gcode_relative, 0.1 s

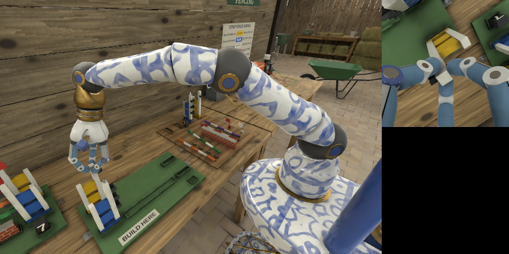R 508 465 1036, -2 27 -96, 87 48 12, 10, tips 0 -14 147, 9 5 146, -12 8 147. Base. Camera 37 543 1407, 59 -61 -53, -72 -69 0

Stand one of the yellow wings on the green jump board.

G91 G1 X0.9 Y1.1 Z-1.2 A0.0 B0.5 C0.0 S0.0
